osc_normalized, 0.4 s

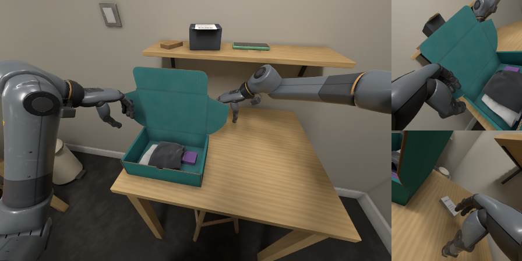R 660 -124 866, 4 7 -100, 45 89 8, 83, tips 17 -3 124, 28 96 125, 6 97 124, -17 97 121. L 509 230 966, 17 -12 -98, -81 55 -21, 31, tips 17 -23 123, 26 -71 125, 6 -71 125, -15 -71 121. Base. Head 0 42. Camera 134 0 1254, 74 0 -67, 0 -100 0

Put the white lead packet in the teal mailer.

[0.118, 0.340, -0.116, -0.016, 0.009, -0.011, -0.74, 0.000, 0.000, 0.000, 0.000, 0.000, 0.000, 0.000, 0.000, 0.000, 0.000, 0.000, 0.000, 0.000, 0.000, 0.000, 0.000, 0.000, 0.000, 0.35, 0.000, 0.000, 0.000, 0.000, 0.000, 0.000, 0.000, 0.000, 0.000, 0.000, 0.000, 0.000, 0.000, 0.000, 0.000, 0.000, 0.000]
